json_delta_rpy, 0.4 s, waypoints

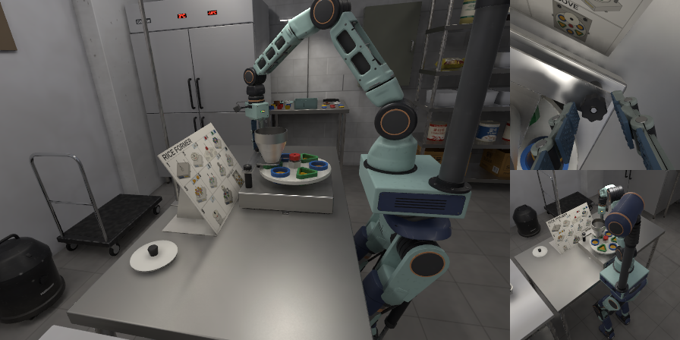R 490 -220 164, 0 0 -100, 66 -75 0, 44. Base. Camera 257 839 502, 22 -90 -38, -98 -21 -6

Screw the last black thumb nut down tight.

{"arm": {"position": {"x": 0.2, "y": 0.1, "z": 0.1}, "rotation": {"roll": 0.1, "pitch": -0.2, "yaw": 50.6}}, "base": {"forward": -0.1, "left": -0.2, "turn_left": 0.0}}
